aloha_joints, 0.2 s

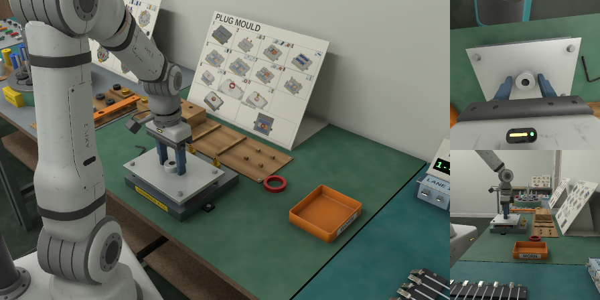R joints -39 7 131 0 42 25, 341 224 73, 0 0 -100, -23 97 0, 54. Torso joints 365. Camera -23 -626 729, 43 71 -56, 84 -54 -4
[-0.673, 0.122, 2.293, 0.003, 0.731, 0.438, 0.49, 0.365]

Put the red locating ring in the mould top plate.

[-0.673, 0.122, 2.294, 0.002, 0.732, 0.439, 0.63, 0.365]
